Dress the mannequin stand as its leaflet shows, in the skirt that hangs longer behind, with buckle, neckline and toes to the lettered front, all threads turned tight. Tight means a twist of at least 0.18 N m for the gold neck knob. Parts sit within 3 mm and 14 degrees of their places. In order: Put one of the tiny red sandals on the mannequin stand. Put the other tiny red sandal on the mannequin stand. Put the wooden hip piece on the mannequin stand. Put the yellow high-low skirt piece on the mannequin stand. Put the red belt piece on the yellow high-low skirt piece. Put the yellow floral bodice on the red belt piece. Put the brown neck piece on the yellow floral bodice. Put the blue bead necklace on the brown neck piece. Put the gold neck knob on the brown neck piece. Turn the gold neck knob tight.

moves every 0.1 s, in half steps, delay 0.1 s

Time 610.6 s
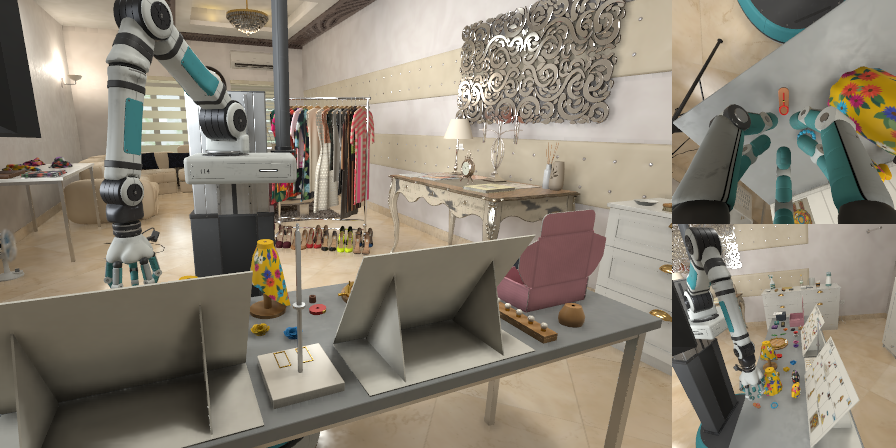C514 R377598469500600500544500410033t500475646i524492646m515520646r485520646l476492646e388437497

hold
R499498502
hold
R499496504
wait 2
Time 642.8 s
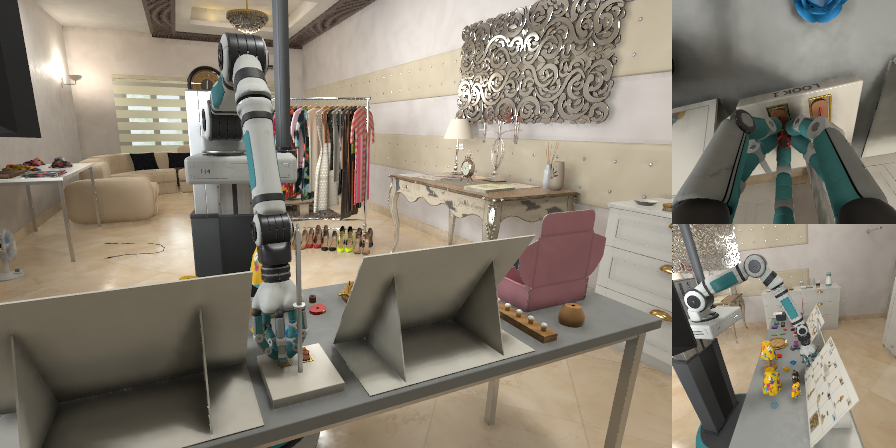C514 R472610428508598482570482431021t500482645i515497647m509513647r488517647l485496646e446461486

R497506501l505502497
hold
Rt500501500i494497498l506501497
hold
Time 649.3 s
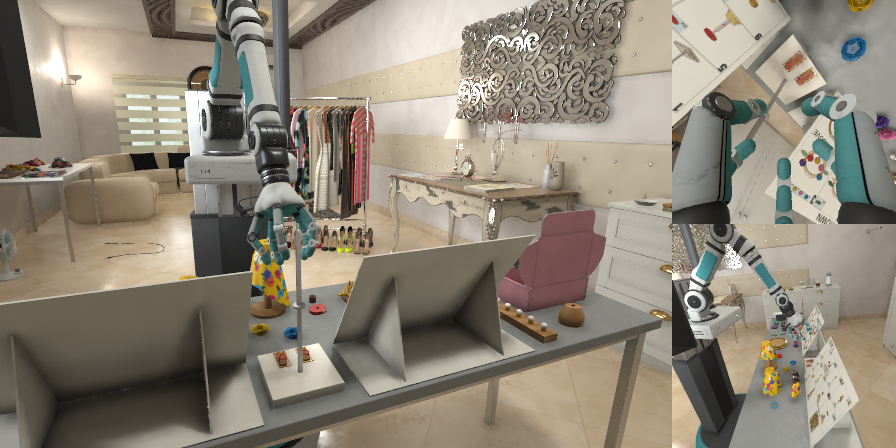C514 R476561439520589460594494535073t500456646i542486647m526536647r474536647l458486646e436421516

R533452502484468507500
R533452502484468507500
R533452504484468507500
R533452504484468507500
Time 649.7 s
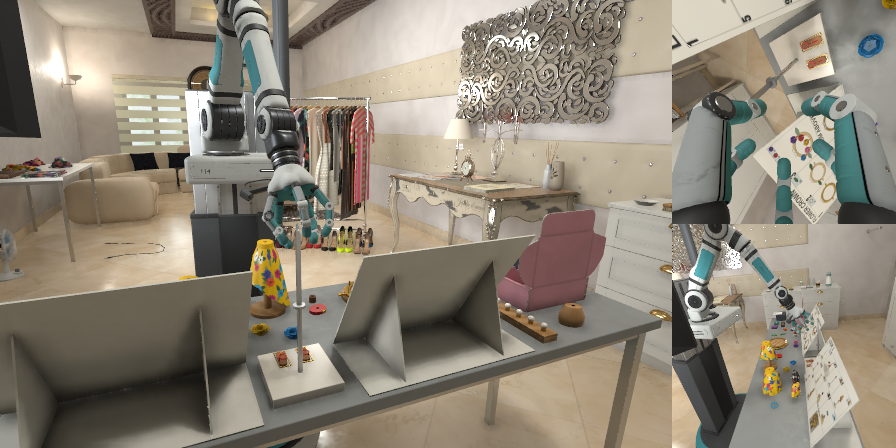C514 R483552439525587457584504555073t500456646i542486647m526536647r474536647l458486646e435417522

R531456503486470508500
R525462501488474508500
R517472500492482505500
R510482502495490502500
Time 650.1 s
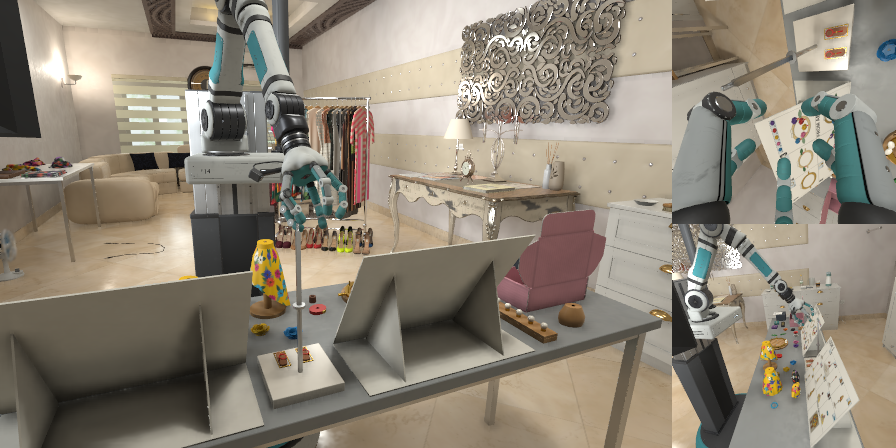C514 R491541439530583453567517573073t500456646i542486647m526536647r474536647l458486646e434415527

hold
R499496502498498499500
hold
hold
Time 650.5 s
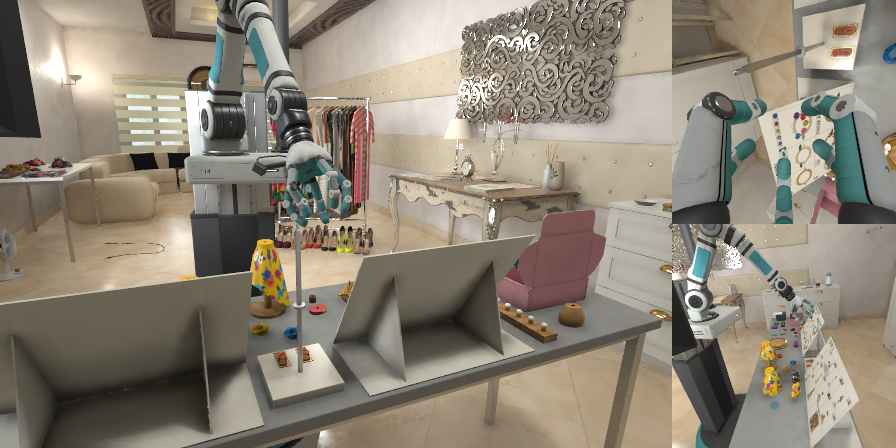C514 R492539439531582452563520575073t500456646i542486647m526536647r474536647l458486646e434414528

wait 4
R496496500
hold
hold
hold
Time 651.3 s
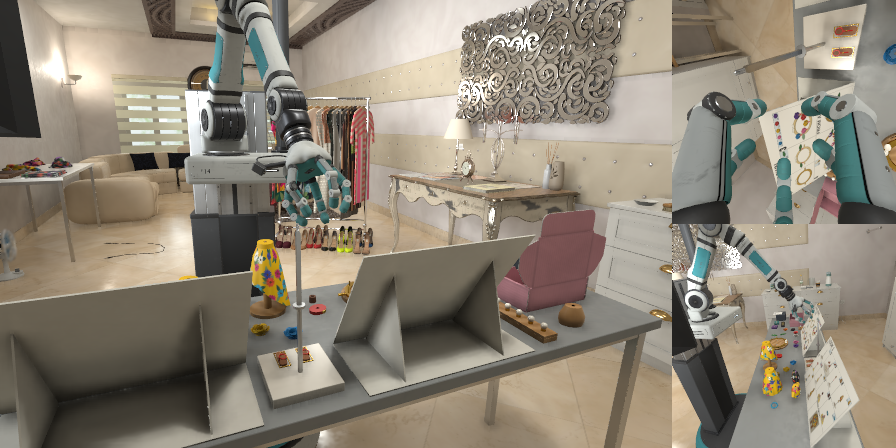C514 R492539439531582452563520575073t500456646i542486647m526536647r474536647l458486646e433414528

B500502501
B501508502
B503517504
R501500503 B504526507
B504534510
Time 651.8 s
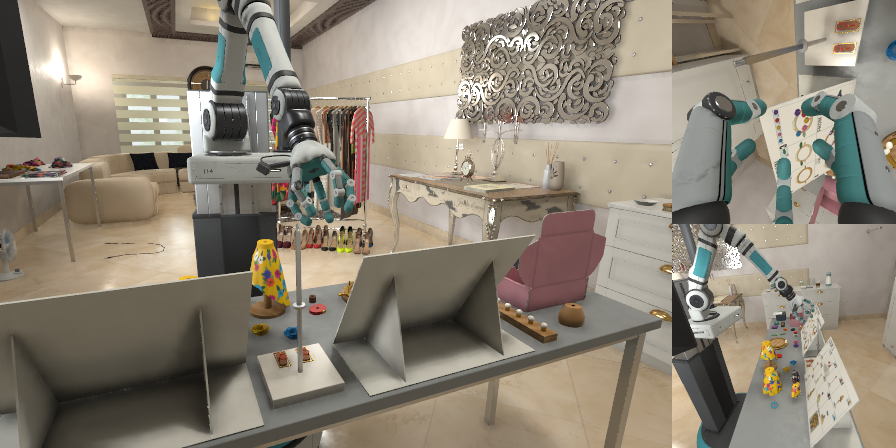C514 R496539440532582453562520576073t500456646i542486647m526536647r474536647l458486646e437414528

B505541511
B507548513
B507554515
B508559516
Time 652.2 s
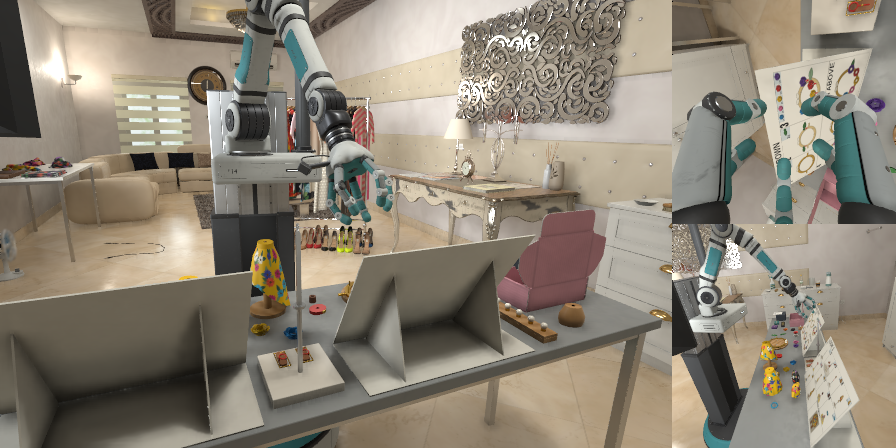C514 R519539444533582454559520578073t500456646i542486647m526536647r474536647l458486646e457414530

B508563517
B508565519
B508567519
B509568519
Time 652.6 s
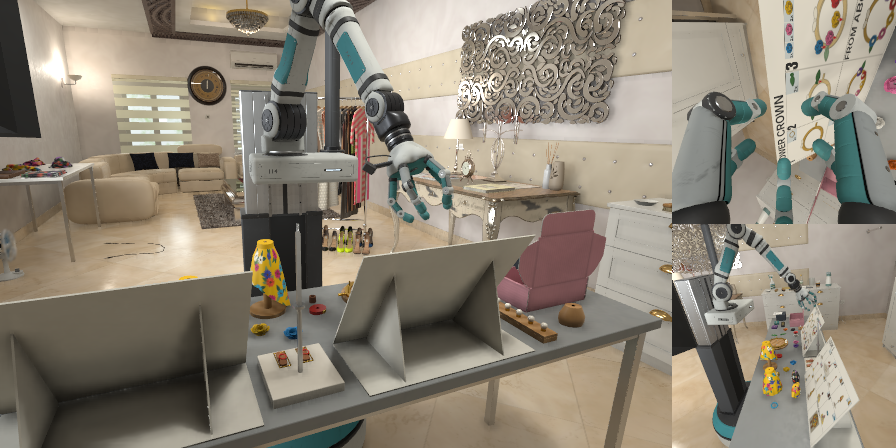C514 R553539451536582456555520581073t500456646i542486647m526536647r474536647l458486646e486414534

B509567518
B508565518
B508562517
B508558516
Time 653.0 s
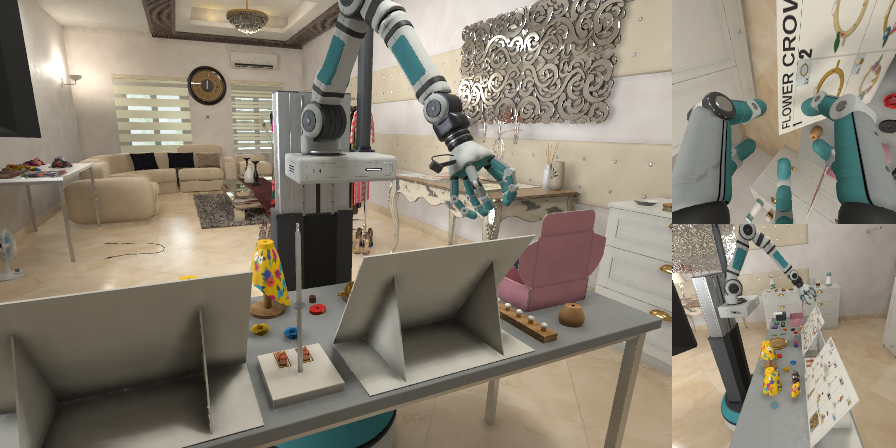C514 R590539461538582458551520584073t500456646i542486647m526536647r474536647l458486646e518414540

B507553515
B506546513
B505539511
B504532509
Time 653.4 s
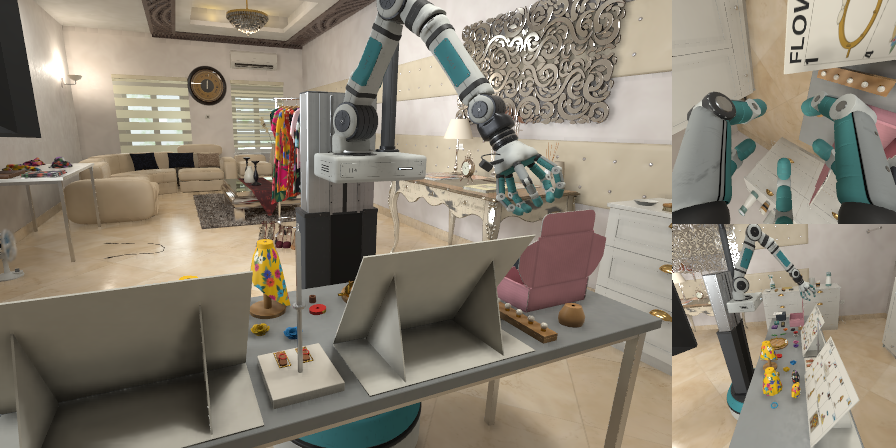C514 R619539471540582459547520586073t500456646i542486647m526536647r474536647l458486646e543414547

B503524507
B502515504
B501506502
hold
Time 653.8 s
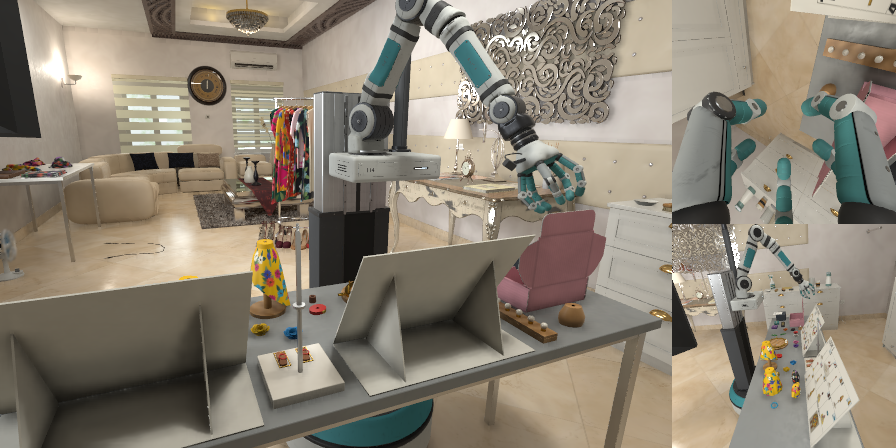C514 R632539476541582460545520587073t500456646i542486647m526536647r474536647l458486646e555414550

hold
hold
hold
hold
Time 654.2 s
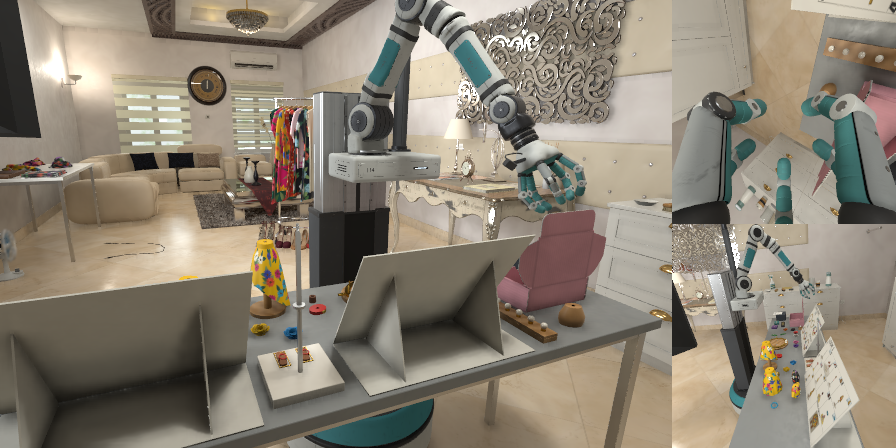C514 R632539476541582460545520587073t500456646i542486647m526536647r474536647l458486646e555414550

hold
hold
R507508488500504496500
R519520473500510489500
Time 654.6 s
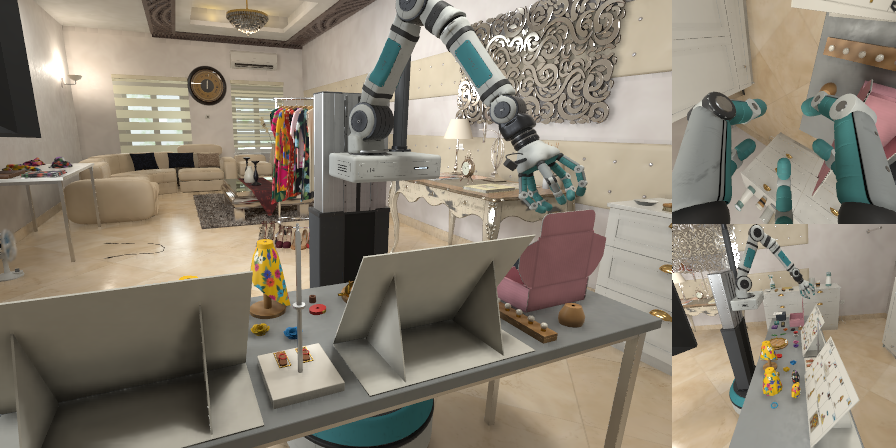C514 R632539476541582460545520587073t500456646i542486647m526536647r474536647l458486646e555414550

R534536457498516482500
R543546446498520478500
R546554443501522477500
R548562448504522478500
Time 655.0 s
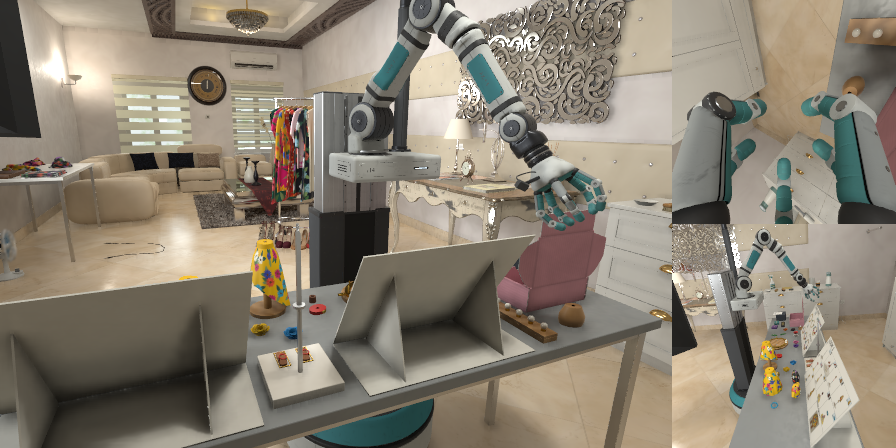C514 R641548465546576454558513580073t500456646i542486647m526536647r474536647l458486646e563421542

R543572467513518488500
R534580490522516500500
R522576511526510510500
R511570526528506515500
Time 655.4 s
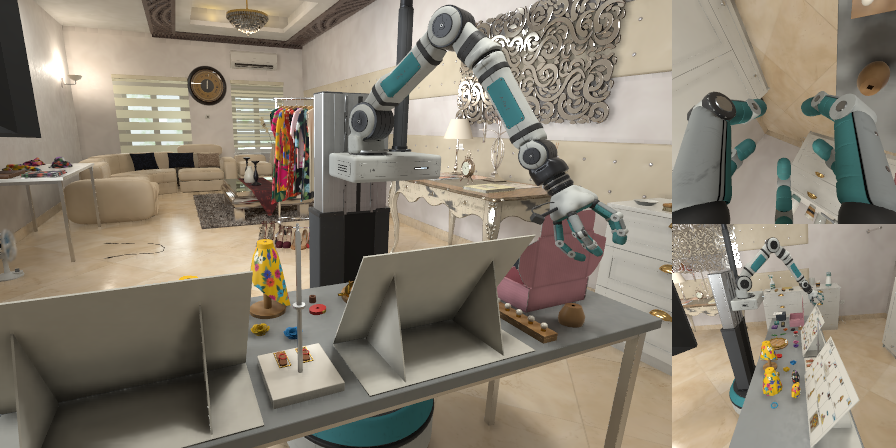C514 R650565460544579458569501572073t500456646i542486647m526536647r474536647l458486646e575434531

R505562530527504519500
R502560533525504523500
R502558533525504525500
R504558534525504525500
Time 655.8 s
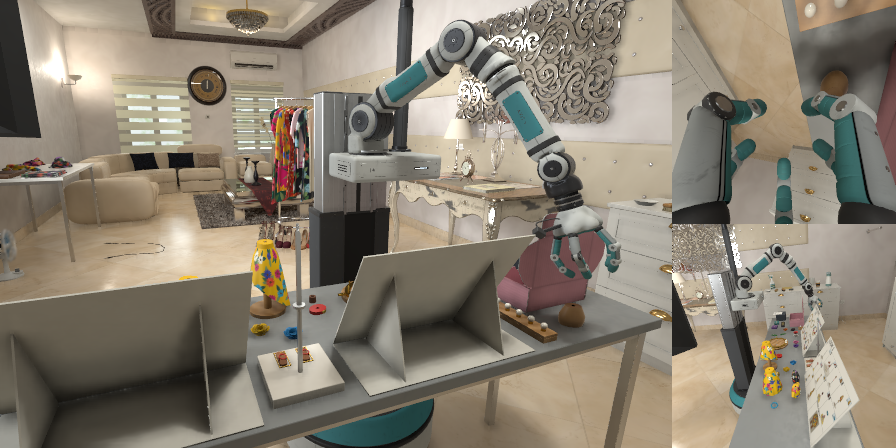C514 R651580467529592474572497570073t500456646i542486647m526536647r474536647l458486646e582444528

R504560534525502525500
R503560536525502525500
R503554531521504523500
R501546526518504520500
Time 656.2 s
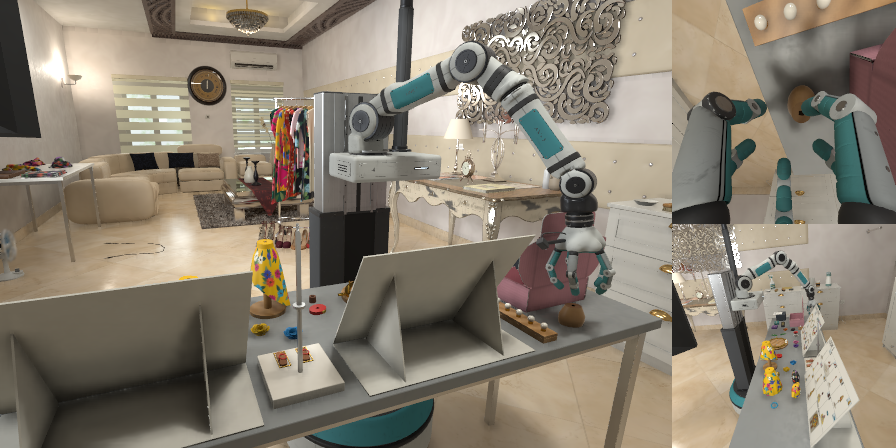C514 R652594474510599491574499567073t500456646i542486647m526536647r474536647l458486646e589457526

R501534520514502514500
R499520513507500509500
R498506506503500503500
R499500504
